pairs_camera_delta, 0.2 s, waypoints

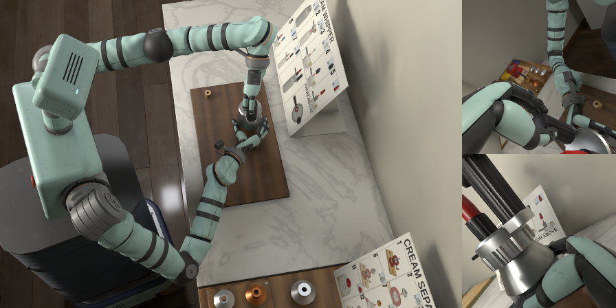R 55 -101 1577, -7 -83 56, 100 -7 2, 81, tips 15 -6 104, 18 90 104, 4 86 106. L 54 -141 1432, 3 51 86, 13 -85 50, 24, tips 15 -21 104, 20 -55 105, 5 -61 106. Base. Camera 1469, -3 -48 -88

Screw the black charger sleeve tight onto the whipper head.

R: position x=+0 y=+0 z=+0 rotation rx=-0.2 ry=+0.0 rz=-0.4 thumb thumb_x=+0 thumb_y=-2 thumb_z=-1 index index_x=+0 index_y=-2 index_z=+0 middle middle_x=+0 middle_y=+1 middle_z=+0 | L: position x=+0 y=-3 z=-5 rotation rx=+0.4 ry=-1.8 rz=-2.5 grip=+20 thumb thumb_x=-3 thumb_y=+13 thumb_z=+0 index index_x=+0 index_y=-15 index_z=+1 middle middle_x=+0 middle_y=-10 middle_z=+0 | base forward=+0 left=-1 turn_left=+0.0
